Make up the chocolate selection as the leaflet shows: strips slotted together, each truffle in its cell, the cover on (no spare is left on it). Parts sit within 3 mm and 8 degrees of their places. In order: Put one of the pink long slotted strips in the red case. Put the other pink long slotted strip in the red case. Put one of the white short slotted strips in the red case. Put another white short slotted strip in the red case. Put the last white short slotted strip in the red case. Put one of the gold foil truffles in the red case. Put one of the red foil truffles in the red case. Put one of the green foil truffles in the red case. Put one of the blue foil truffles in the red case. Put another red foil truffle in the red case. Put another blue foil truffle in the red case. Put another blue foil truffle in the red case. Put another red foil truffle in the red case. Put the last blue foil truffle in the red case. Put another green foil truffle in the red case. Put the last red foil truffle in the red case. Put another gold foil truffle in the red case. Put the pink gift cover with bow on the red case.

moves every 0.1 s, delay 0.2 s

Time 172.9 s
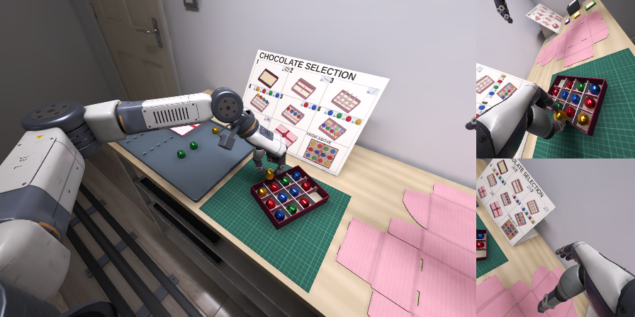C544 R605551310500600500526500597096t515488623i521606624m504606625r487607622l472604602e640540224 L526601340509600499402509517010t515471624i515437626m507455563r490458556l478458551e419557328 E515544

L549501481500506500500
L538501485500505499500
L526500490500503499500
L513500496
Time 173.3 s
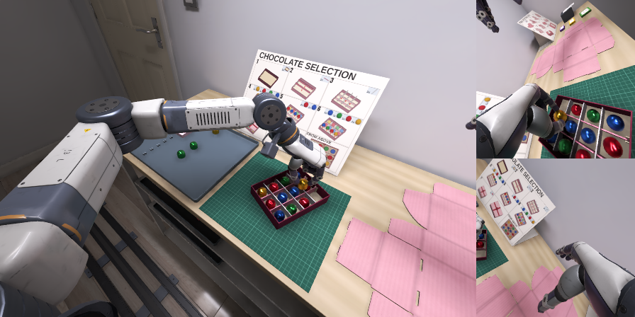C544 R605550310500600500526500597096t515488623i521606624m504606625r487607622l472604602e640539225 L547601332508600497404509526010t515471624i515437626m507455563r490458556l478458551e439557332 E515544

hold
hold
hold
hold
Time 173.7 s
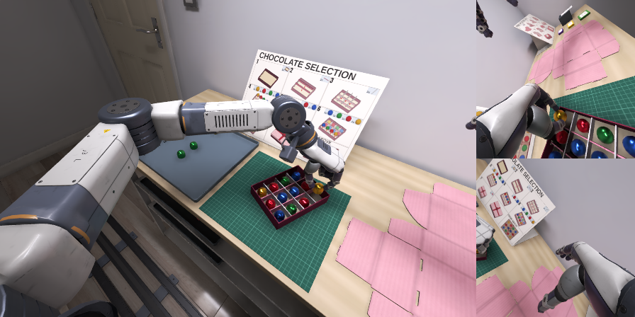C544 R605550310500600500526500597096t515488623i521606624m504606625r487607622l472604602e640539225 L554602329509600497404509528010t515471624i515437626m507455563r490458556l478458551e446558333 E515544

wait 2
L500506500
L499512500e500502500
L499515500
L499513500
L500511499
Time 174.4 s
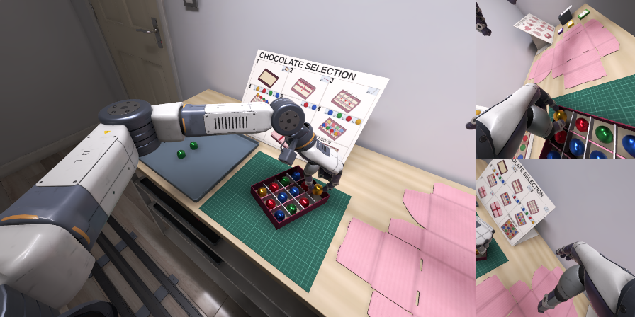C544 R606550310500600500526500597096t515488623i521606624m504606625r487607622l472604602e640539225 L554604329509600497404509528010t515471624i515437626m507455563r490458556l478458551e446559333 E515544

L500509500
L500505500501501500500
Lt501489497i502511497
L500504500500500500500t500497499i500504499
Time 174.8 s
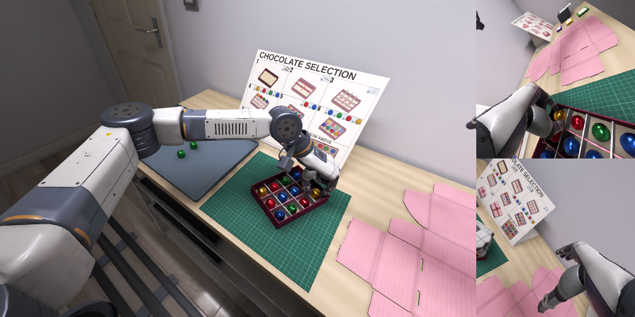C544 R606550310500600500526500597096t515488623i521606624m504606625r487607622l472604602e640539225 L554608329509600497404510528010t515471624i515437626m507455563r490458556l478458551e446560333 E515544

Lt500501500i500499500
Lt500504500i500497500
Lt500505500i500497499
hold
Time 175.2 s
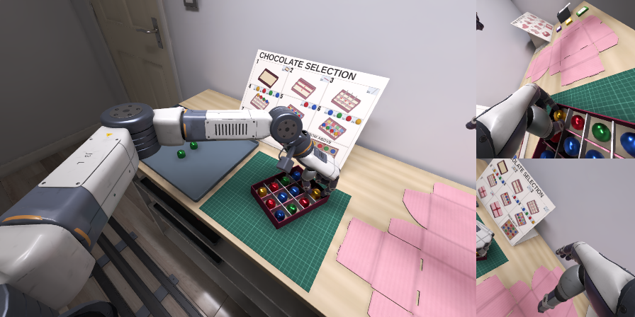C544 R605550310500600500526500597096t515488623i521606624m504606625r487607622l472604602e640539225 L554608330509600498405509528011t515472624i515435626m507455563r490458556l478458551e446561333 E515544

Li500499500
Lt499505501
L499501500
L499493501t499506501
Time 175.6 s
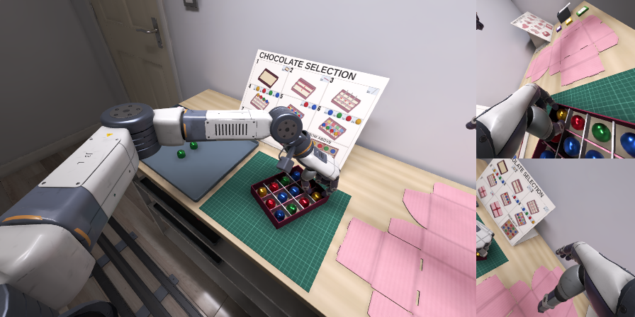C544 R606550310500600500526500597096t515488623i521606624m504606625r487607622l472604602e640539225 L554608329509600498405509528014t516473623i515432625m507455563r490458556l478458551e446561333 E515544

L498482503
L495473509500497501500t500501501i500499500m500501503r500501502l500501501
L491473515501493503500t500497500m500500506r501503503l501503503
L487482524501489505500m500500506r500502506l501502506
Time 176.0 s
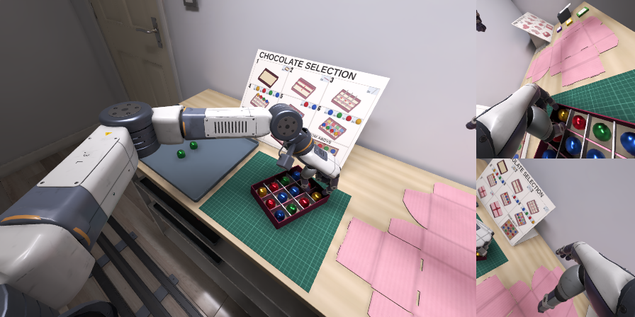C544 R606550310500600500526500597096t515488623i521606624m504606625r487607622l472604602e640539224 L553605330509600498405509528019t515478624i515432626m507455563r490458556l478458551e446559333 E515544

L484492529501488506500m500500503r500501504l501501504e491484500
L486499525501490505500m500502504r500500503l500500503e494488500
L490500517501493503500m500501505r500500502l500500502e496492500
L494500508501496502500r500500502
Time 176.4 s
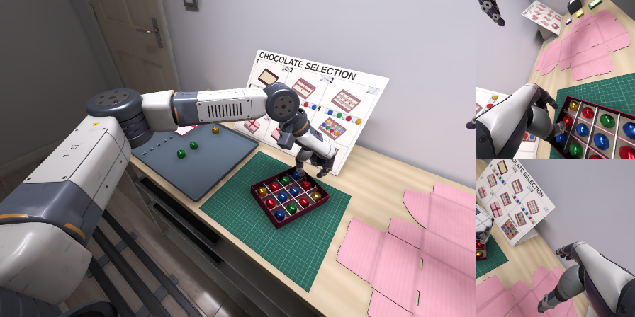C544 R605550310500600500526500597096t515488623i521606624m504606625r487607622l472604602e640539225 L548598338503600499401503516017t515476624i515431626m507456569r490460561l479460556e443553333 E515544

Lr500500502l500500502
L500500500r500500502
Lr500500502l500500502
Lr500500502l501500501
